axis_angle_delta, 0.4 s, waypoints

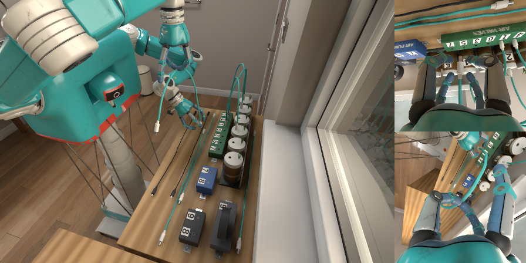R 401 -20 430, -1 -1 -100, 96 -27 0, 0, tips 0 -6 112, 75 0 122, 0 8 113, -76 0 122. L 423 96 139, 65 0 -76, -46 80 -39, 38, tips 0 26 123, 26 0 123, 0 -26 123, -26 0 123. Base. Camera 628 -539 672, -24 72 -66, 96 29 -4

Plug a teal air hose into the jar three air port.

right position: 0.0 0.0 0.0; gripper: 0.0; thumb: 0.0 0.8 -0.7; index: 0.0 0.0 0.0; middle: 0.0 -1.4 -1.0; ring: 0.0 0.0 0.0
left position: 0.9 0.0 0.0; gripper: 2.3; thumb: 0.0 -0.9 0.0; index: -0.7 0.0 0.0; middle: 0.0 0.7 0.0; ring: 0.7 0.0 0.0
base: 0.0 0.0 0.0
